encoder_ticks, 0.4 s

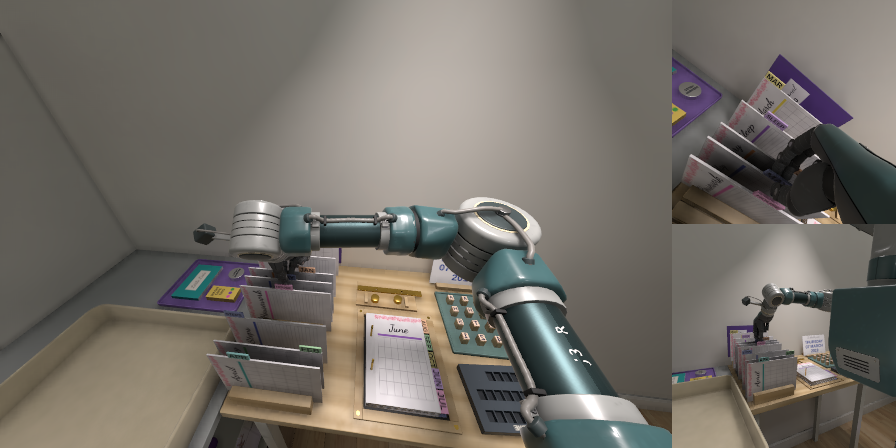R joints 98 11 -88 104 61 -97 96, 508 114 203, 1 0 -100, 99 -11 1, 8, tips 15 35 125, 24 58 125, 6 58 125, -10 40 66, -21 39 60. Torso joints 618. Base. Camera 143 -1 579, 84 0 -55, 0 -100 0
3164,2172,1048,3227,2744,947,3143,8,15,35,125,24,58,125,6,58,125,-10,40,66,-21,39,60,618,0,0,2048

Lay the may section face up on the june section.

3155,2172,1041,3229,2733,953,3148,8,15,35,125,24,58,125,7,59,125,-10,40,66,-21,39,60,618,0,0,2048
